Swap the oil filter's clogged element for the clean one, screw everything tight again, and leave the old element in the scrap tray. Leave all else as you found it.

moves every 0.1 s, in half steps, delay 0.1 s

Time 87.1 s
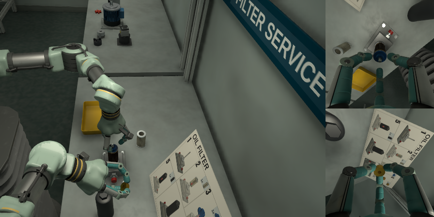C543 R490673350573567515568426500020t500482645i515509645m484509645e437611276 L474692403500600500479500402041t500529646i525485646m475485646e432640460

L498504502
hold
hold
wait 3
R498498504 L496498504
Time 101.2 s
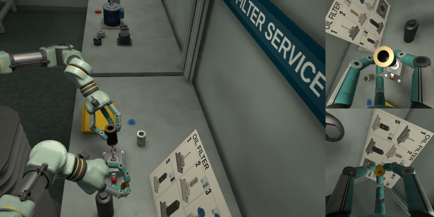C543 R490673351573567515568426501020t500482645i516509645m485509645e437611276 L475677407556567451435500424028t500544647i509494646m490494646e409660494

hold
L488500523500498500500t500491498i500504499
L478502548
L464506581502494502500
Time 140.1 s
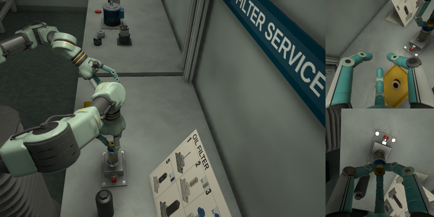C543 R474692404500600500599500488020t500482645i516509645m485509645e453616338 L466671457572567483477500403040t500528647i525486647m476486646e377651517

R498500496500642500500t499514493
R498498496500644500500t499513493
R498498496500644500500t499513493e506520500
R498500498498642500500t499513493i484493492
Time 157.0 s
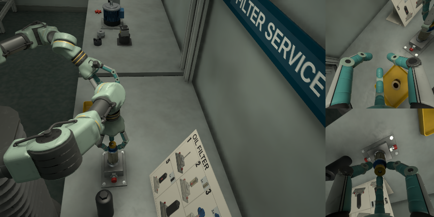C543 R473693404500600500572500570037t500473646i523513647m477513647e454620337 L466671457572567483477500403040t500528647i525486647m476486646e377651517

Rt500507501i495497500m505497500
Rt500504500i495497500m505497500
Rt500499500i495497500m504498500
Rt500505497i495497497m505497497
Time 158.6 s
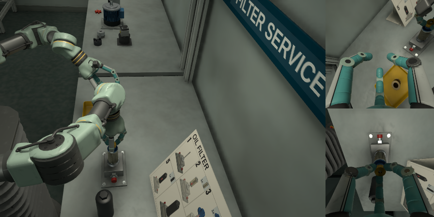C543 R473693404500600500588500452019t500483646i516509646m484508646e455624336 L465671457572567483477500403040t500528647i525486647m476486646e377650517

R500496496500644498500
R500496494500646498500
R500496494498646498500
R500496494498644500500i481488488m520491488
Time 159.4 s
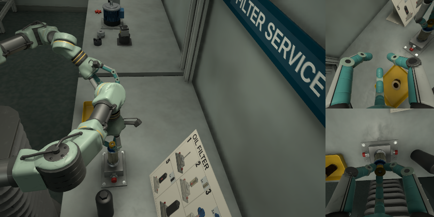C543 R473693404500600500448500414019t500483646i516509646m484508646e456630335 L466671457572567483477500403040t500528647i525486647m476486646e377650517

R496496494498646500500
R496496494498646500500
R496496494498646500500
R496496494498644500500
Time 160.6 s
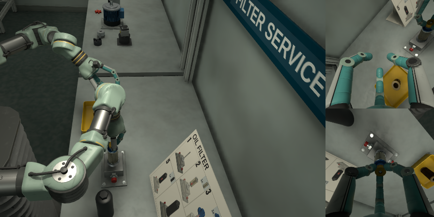C543 R474693404500600500483500599019t500483646i516509646m485509646e456644335 L466671457572567483477500403040t500528647i525486647m476486646e377651517

R494496498500636500500
R496496498500622500500
R496496498498608500500
R496496498498584500500e493536517
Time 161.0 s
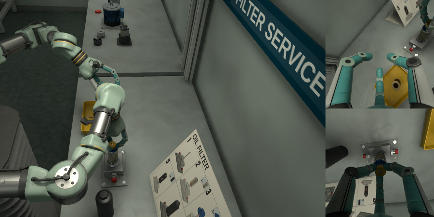C543 R474693403500600500557500582019t500483646i517509646m485509646e456650337 L466671457572567483477500403040t500528647i525486647m476486646e377650517

R496496500500552500500
hold
hold
hold
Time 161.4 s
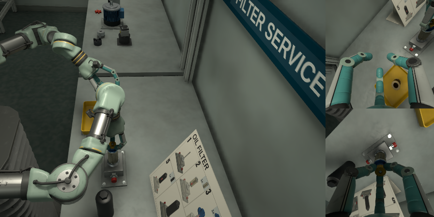C543 R473693403500600500583500556019t500483646i517509646m485509646e455654338 L466671457572567483477500403040t500528647i525486647m476486646e377650517

hold
R498496498500496500500t500512495i485490492m515492492
R498496498500492500500t500504499i495496498m505497498
R498496498500478500500t500499500i501500500m499500500e502486498
R496496498500460500500t500498500i502501500m498501500
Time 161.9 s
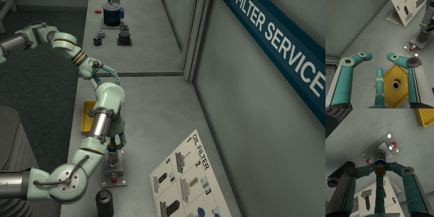C543 R474693404500600500582500557020t500483646i517509646m485509646e455654339 L466671457572567483477500403040t500528647i525486647m476486646e377650517

R498498498500426500500t500497499i503501499m498502499
R498498498502396500500t500496499i504502499m498503499
R500498498502374500500t500493500i505503500m495504500
R498498496502366500500i503502501m495504501
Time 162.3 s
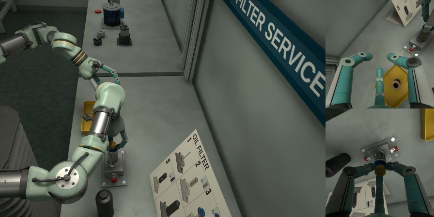C543 R473693404500600500559500581027t500479646i520511646m481510646e455651338 L466671457572567483477500403040t500528647i525486647m476486646e377651517

R498496496502362500500m497502501
R498496496502360500500i501501501
R498496498502360500500t500499500
R500496498502360500500
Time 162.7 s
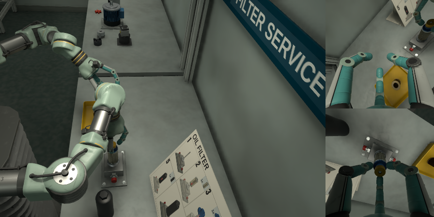C543 R473693404500600500486500599037t500474646i523513647m477514647e456645336 L466671457572567483477500403040t500528647i525486647m476486646e377651517

R498498498502360500500
R498498498502360500500
R498498498502360500500
R498496498502360500500
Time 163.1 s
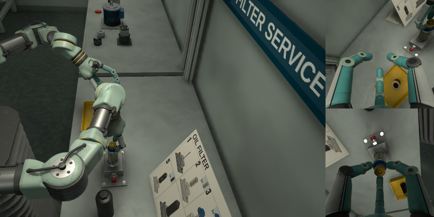C543 R474693404500600500420500560037t500473646i523513647m477514647e456639335 L466671457572567483477500403040t500528647i525486647m476486646e377651517

R498496498502360500500
R498496498502360500500e498478502
R498498498502360500500
R498498498502360500500
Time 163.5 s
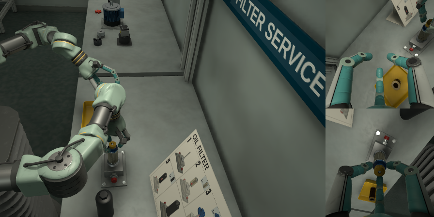C543 R474693404500600500401500485037t500473646i523513647m477514647e456634335 L466671457572567483477500403040t500528647i525486647m476486646e377651517

R498496498502360500500
R498496498502360500500
R496498496502360500500
R496496498502360498500
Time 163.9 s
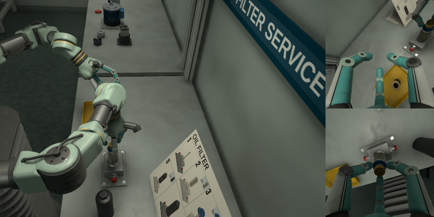C543 R474693404499600500440500420037t500473646i523513647m477514647e456631335 L466671457572567483477500403040t500528647i525486647m476486646e377651517

R496498498502360500500
R498496498502360500500
R498496498502360500500e498490504
R498498496502360500500
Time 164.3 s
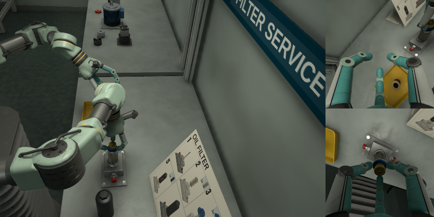C543 R473693404499600500515500401037t500473646i523513647m477514647e455627336 L466671457572567483477500403040t500528647i525486647m476486646e377651517

R498498496502360498500
R498498496500360500500
R498496498500360500500
R498496498502360500500
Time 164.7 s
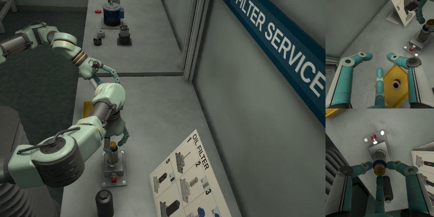C543 R473693404500600500580500441037t500473646i523513647m477514647e455624336 L466671457572567483477500403040t500528647i525486647m476486646e377651517

R498498498502360500500
R498498496502360500500
R498498496500360500500
R498498498502368500500
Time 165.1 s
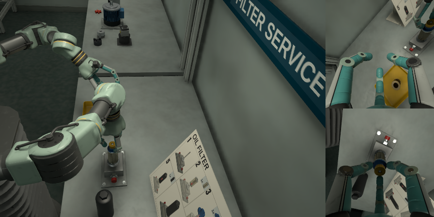C543 R473693404500600500599500515037t500473646i523513647m477514647e454622336 L466671457572567483477500403040t500528647i525486647m476486646e377651517

R498496498500404500500
R498496498500446500500
hold
hold
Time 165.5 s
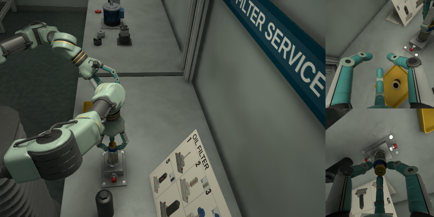C543 R474693404500600500573500568037t500473646i523513647m477514647e454620337 L466671457572567483477500403040t500528647i525486647m476486646e377651517

hold
hold
Rt500508500i495497500m507496500
Rt500510500m509495500
Rt500507501i495497500m505497500
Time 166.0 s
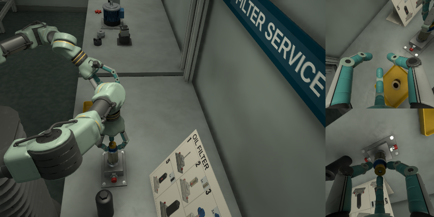C543 R473693404500600500572500570035t500475646i523513647m478513647e454620337 L466671457572567483477500403040t500528647i525486647m476486646e377651517

Rt500504501i495497500m504497500
Rt500501499i498499499m502498499
Rt500506497i493496496m509495496
Rt500510494i487493493m514492492
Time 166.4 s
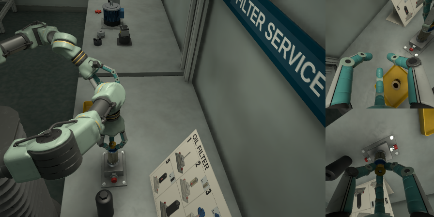C543 R473693404500600500572500570023t500481647i518510647m483510647e454620337 L466671457572567483477500403040t500528647i525486647m476486646e377651517

Rt500512494i485491492m517490491
R498498498502524500500t500512494m516491491
R498496498500566500500i485491492m516491491
R498496498500606500500m516491491e504518500
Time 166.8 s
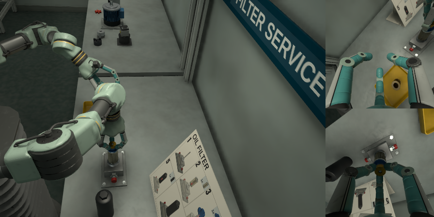C543 R474693404500600500576500565020t500483646i517509646m485509646e454620337 L466671457572567483477500403040t500528647i525486647m476486646e377651517

R498496498500630500500t500513494i483492491
R498496498500640498500m517490491
R498496498498644498500t500515493i481491490m519489489
R498496498498644500500t500516492i479490488m520488488
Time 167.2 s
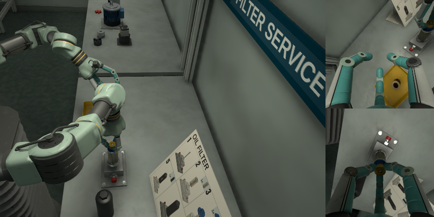C543 R473693404500600500600500501020t500483646i517509646m485509646e454622336 L466671457572567483477500403040t500528647i525486647m476486646e377651517

R500496498500644500500
R500496498500644500500
R500496498500644498500m520489488e504522498
R500498496498646500500
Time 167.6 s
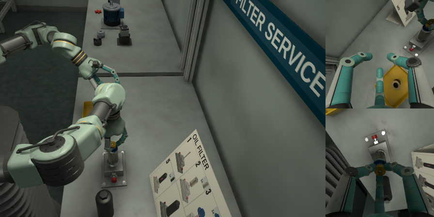C543 R473693404499600500570501428019t500483646i517509646m485508646e455624336 L466671457572567483477500403040t500528647i525486647m476486646e377651517

R500498496498644500500
R500498496498644500500
R500496496498644498500
R500496494498646498500
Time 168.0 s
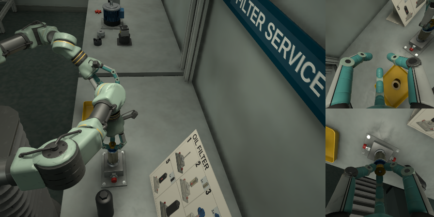C543 R473693404499600500496500400019t500483646i517509646m485508646e455628336 L466671457572567483477500403040t500528647i525486647m476486646e377650517

R500498494498646500500e502530498
R500498494498646500500
R500498494498644500500
R498498494498644500500i481489489
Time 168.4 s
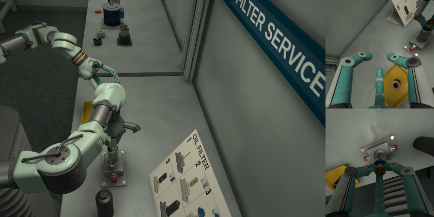C543 R473693404499600500425500434019t500483646i516509646m485508646e456631335 L466671457572567483477500403040t500528647i525486647m476486646e377651517

R498498494498644500500
R499498492498646500500
R498498494498646500500e502534504 Le502504498
R496498494498646500500
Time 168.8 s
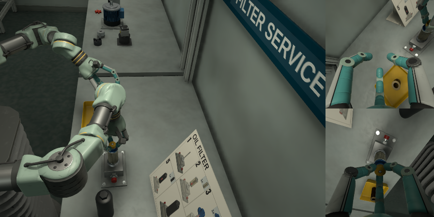C543 R474693404500600501400500509019t500483646i517509646m485508646e456635335 L466671457572567483477500403040t500528647i525486647m476486646e377651517

R496498494498644500500
R496498494498644500500
R494498494498644500500
R494498494498644500500
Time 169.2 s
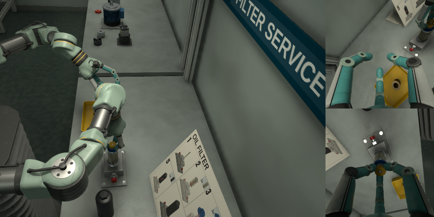C543 R474693404500600500438500578019t500483646i517509646m485509646e456640335 L466671457572567483477500403040t500528647i525486647m476486646e377651517

R494498496500644500500
R494498496500644502500e497538512
R494498496500644502500
R494498498498636502500
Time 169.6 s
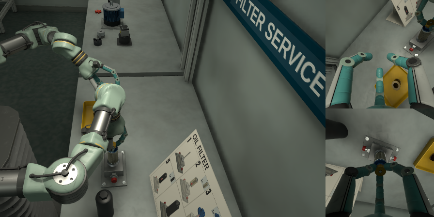C543 R474693404500600501513499599019t500483646i517509646m485509646e456645336 L466671457572567483477500403040t500528647i525486647m476486646e377651517

R494498498498622500500
R496498498498608500500e493538515
R496498498500584500500
R496498498500552500500i479490489
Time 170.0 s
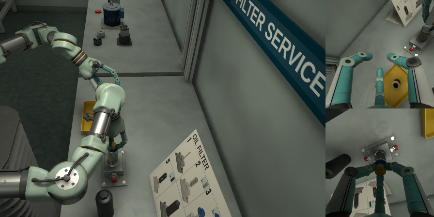C543 R474693403500600500573500569019t500483646i518509646m486509646e455651337 L466671457572567483477500403040t500528647i525486647m476486646e377651517

hold
hold
Ri478491488
hold
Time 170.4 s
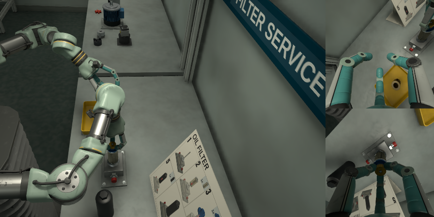C543 R474693403500600500583500556019t500483646i518508646m486510646e455654338 L466671457572567483477500403040t500528647i525486647m476486646e377651517

Rt500512494i483493491m514490491
R496498500500498500500t500504499i494497498m505496498
R496498500500494500500t500499500i501500500m499500500
R496498500500480500500t500498500i502501500m498501500
R496498500500460500500t500497500i503502500m498501500
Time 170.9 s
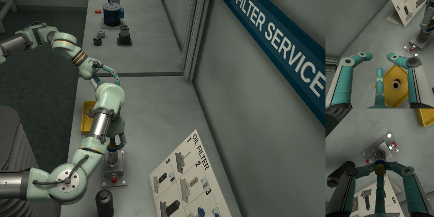C543 R474693403500600500582500557021t500482646i519509647m485510647e455654338 L466671457572567483477500403040t500528647i525486647m476486646e377651517

R498498498500426500500t500496500i504502500m498502500
R500498498502392500500t500493500i504503500m494504499
R500496498502370500500m493503499
R498496498502358500500i501502500m495502500
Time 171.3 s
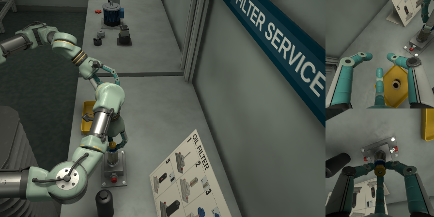C543 R473693404500600500558500581031t500477646i522511646m481512647e455651338 L466671457572567483477500403040t500528647i525486647m476486646e377651517

R498496498502356500500m498500500
R498498496502354500500t500499500
R498498498502354500500
R498496498502362500500
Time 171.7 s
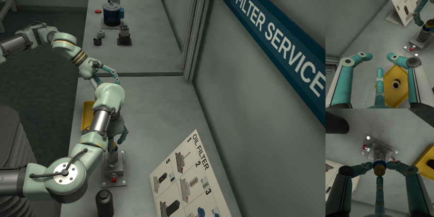C543 R473693404500600500482500598037t500474646i523513646m476514646e456645336 L466671457572567483477500403040t500528647i525486647m476486646e377651517

R496496498500400500500
hold
hold
hold
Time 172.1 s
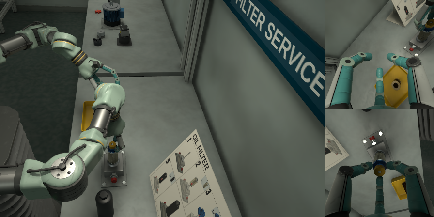C543 R473693404500600500428500569038t500473646i523513646m476514646e456640335 L466671457572567483477500403040t500528647i525486647m476486646e377651517

hold
hold
Rt500507500i493496500m506496500
Rt500502500i498499500m501499500
Rt500506498i491495497m508495497
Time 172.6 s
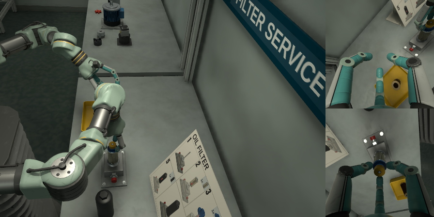C543 R473693404500600500427500568035t500474646i522512647m477513646e456640335 L466671457572567483477500403040t500528647i525486647m476486646e377651517

Rt500504500i496498500m504498500
Rt500503501m503499501
Rt500502501i502502501m497502501
Rt500501499i497498498m503498498
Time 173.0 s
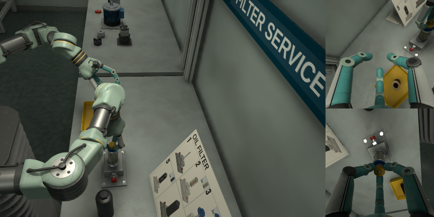C543 R473693404500600500427500568024t500480646i517510647m482511646e456640335 L466671457572567483477500403040t500528647i525486647m476486646e377651517

Rt500508496i488493494m511493494
Rt500514493i481489489m519489490
Rt500515493i480489489m519489490
R498496498500510500500
R498496496500532500500i482489489
R498496498500558500500m517489490
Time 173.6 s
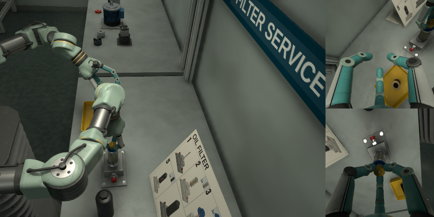C543 R473693404500600500427500569020t500482645i515509645m484510645e456640335 L466671457572567483477500403040t500528647i525486647m476486646e377651517

R498498496500582500500
R498498496500598500500
R498496496500608500500m515487490
R498496496500612500500e497530508
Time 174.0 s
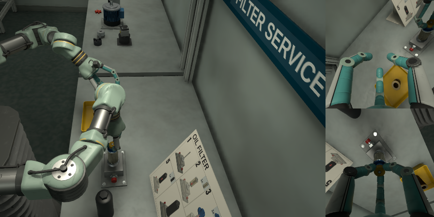C543 R473693404500600500459500591020t500482645i516507645m486511645e456643336 L466671457572567483477500403040t500528647i525486647m476486646e377651517

R496496496498614500500i479492488m514485490
R496498496498614500500
R494498498498616500500i477495488m512483491
R496498498500616500500
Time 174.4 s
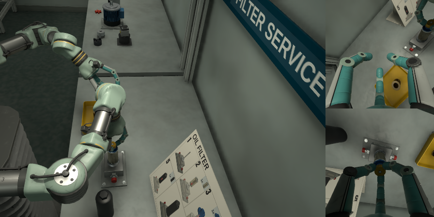C543 R474693404500600500520500598020t500482645i517504645m486512645e456647336 L466671457572567483477500403040t500528647i525486647m476486646e377651517

R498496498500616500500i477500490m512481490e495532514
R500496496500596500500i478503490m511478489e493538513
R500496496500562500500i477505490m509475489
Ri476507490m508474489
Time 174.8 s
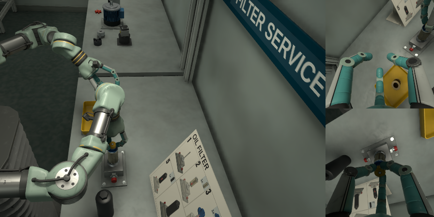C543 R473693404500600500573500568019t500483645i516500644m489515644e455652338 L466671457572567483477500403040t500528647i525486647m476486646e377651517

Rt501513493i476508490m507473489
Rt501513493i475509490
hold
hold
Rt500506497i488501495m507489495
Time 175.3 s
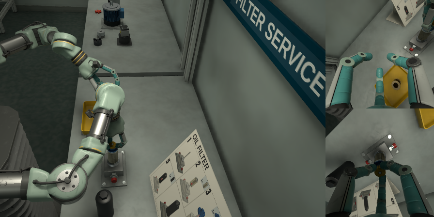C543 R473693404500600500581500558019t500483645i516500644m488515644e455654338 L466671457572567483477500403040t500528647i525486647m476486646e377651517

Rt500499500i500499500m501500500
Rt500498500i501501500m499500500
Rt500497500i501503500m496500500
Rt500497500i502504500m495501500
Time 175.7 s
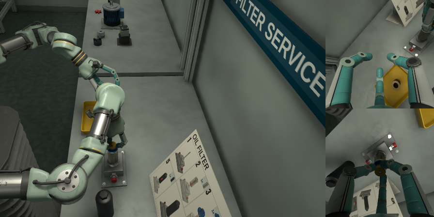C543 R473693404500600500581500558023t500481645i519499645m489517645e455654338 L466671457572567483477500403040t500528647i525486647m476486646e377651517

Rt500492501i508508501m490502501
Rt500483501i516517501m482505502
Rt500476501i522523501m476507502
Rt500473501i522521501m473510501
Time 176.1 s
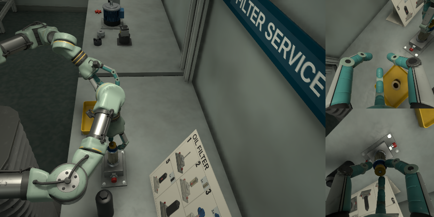C543 R474693404500600500582500558047t500468646i529510646m475519646e455654338 L466671457572567483477500403040t500528647i525486647m476486646e377651517

Rt500481500
hold
Rt500496500
hold
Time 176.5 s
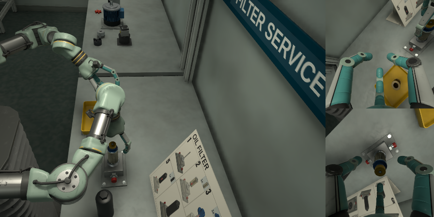C543 R473693404500600500582500558094t500445647i548527646m453528647e455654338 L466671457572567483477500403040t500528647i525486647m476486646e377651517

Rm499500500
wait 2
R498488498500494500500
R498472498500484500500
R498456496500460500500
R497444490500430500500e507432487
